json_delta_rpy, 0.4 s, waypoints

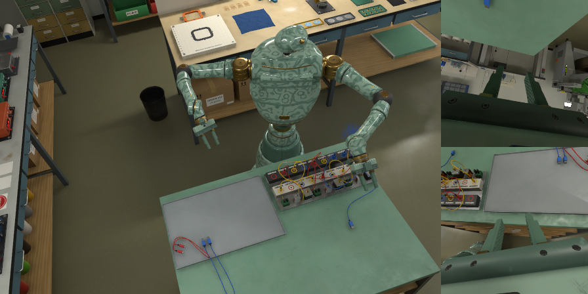R 460 -375 240, 57 41 -71, 58 -81 0, 40. L 672 369 192, 76 31 -57, -38 93 0, 40. Base. Camera 1628 -116 1640, -63 -12 -77, -8 99 -9

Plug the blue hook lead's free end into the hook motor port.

{"right": {"position": {"x": 0.0, "y": 0.4, "z": 0.1}}, "left": {"position": {"x": -0.1, "y": 0.4, "z": -0.1}, "rotation": {"roll": 0.0, "pitch": -0.1, "yaw": 0.0}}, "base": {"forward": 4.4, "left": 21.6, "turn_left": -7.7}}
